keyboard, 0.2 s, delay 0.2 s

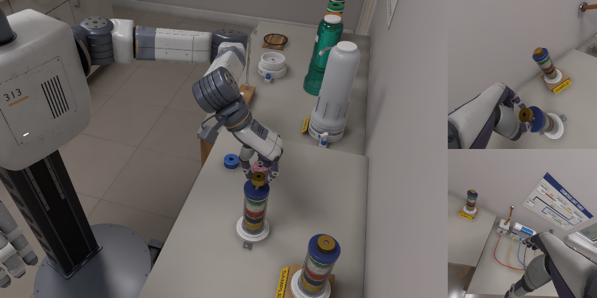R -274 384 254, 0 100 0, 81 0 -58, 96, tips 15 -12 123, 21 106 124, 4 106 125, -13 107 122, -28 104 102. L 83 596 548, 0 100 0, -95 0 30, 15, tips 15 -24 124, 16 -64 125, 6 -45 62, -10 -43 56, -22 -42 51. Base. Camera 800, 0 68 73, 100 -1 0

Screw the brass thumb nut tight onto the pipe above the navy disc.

L> a1 f4 x14
